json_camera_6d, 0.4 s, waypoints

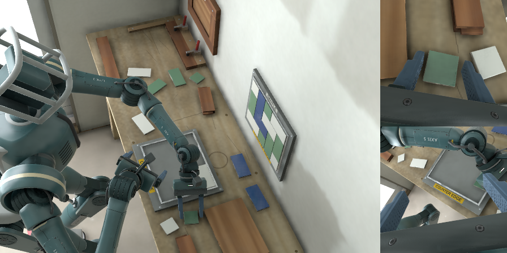R -133 117 1534, 23 -23 95, 87 48 -9, 110. L 4 299 1709, 5 99 13, -100 6 -8, 56. Base. Camera 1562, 2 -61 -79
{"right": {"position": [-0.133, 0.117, 1.534], "rotation": [0.434, -0.845, -0.311, 0.871, 0.482, -0.093], "gripper": 0.110}, "left": {"position": [0.004, 0.299, 1.709], "rotation": [0.085, 0.126, -0.988, -0.995, 0.059, -0.078], "gripper": 0.056}, "base": [0.000, 0.000, 0.000]}

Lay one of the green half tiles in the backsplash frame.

{"right": {"position": [-0.133, 0.117, 1.533], "rotation": [0.434, -0.845, -0.311, 0.871, 0.482, -0.093], "gripper": 0.110}, "left": {"position": [0.004, 0.304, 1.715], "rotation": [0.077, 0.127, -0.989, -0.996, 0.058, -0.070], "gripper": 0.056}, "base": [0.000, 0.000, 0.000]}
